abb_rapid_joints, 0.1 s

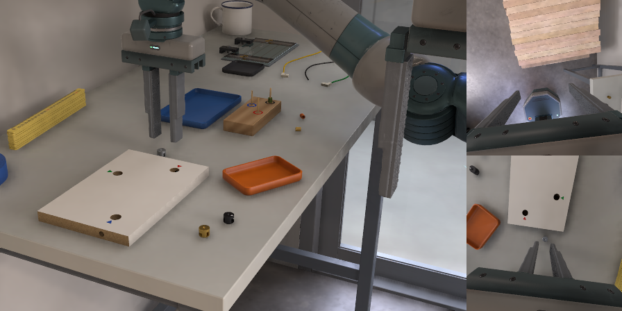R joints 50 124 -40 114 116 -95 1, 250 -634 40, 0 0 -100, 0 -100 0, 30. L joints 125 -17 -92 24 116 -115 47, 626 -117 224, 0 0 -100, 0 -100 0, 128. Torso joints 431. Camera 1144 -94 484, -82 -38 -42, -42 91 1
T_ROB_R: MoveAbsJ [50.3,124.4,-39.8,114.4,115.5,-94.5,0.6], vmax, fine, tool0;
T_ROB_R: g_MoveTo 29.7;
T_ROB_L: MoveAbsJ [125.4,-17.1,-91.7,24.0,116.5,-115.2,46.6], vmax, fine, tool0;
T_ROB_L: g_MoveTo 128.0;
Set_torso [431.3];

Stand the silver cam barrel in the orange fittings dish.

T_ROB_R: MoveAbsJ [49.0,122.8,-39.5,114.3,114.5,-93.6,1.8], vmax, fine, tool0;
T_ROB_L: MoveAbsJ [125.4,-17.2,-91.8,23.7,116.4,-115.2,46.4], vmax, fine, tool0;
